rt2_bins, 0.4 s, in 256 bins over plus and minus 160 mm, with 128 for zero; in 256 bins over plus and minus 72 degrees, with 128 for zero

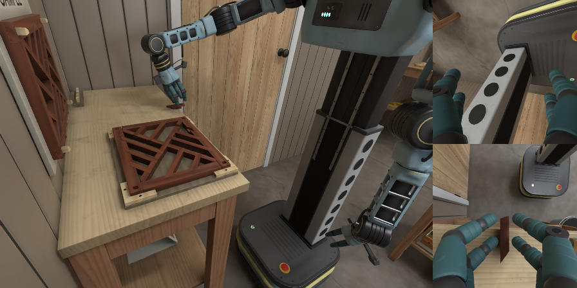R 435 -399 911, -38 4 -92, -7 100 7, 19, tips 19 -18 131, 19 17 131, -19 17 131, -19 -18 131. L 26 232 562, -51 -32 -80, 84 -37 -39, 112, tips 19 66 131, 19 -66 131, -19 -66 131, -19 66 131. Base. Camera 720 405 1220, -44 -73 -52, -88 48 6

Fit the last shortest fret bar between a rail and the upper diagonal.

0 128 128 121 128 128 128 231 128 131 127 128 124 128 128 124 128 128 132 128 128 128 128 128 128 128 0 128 128 128 128 128 128 128 128 128 128 128 128 128 128 128
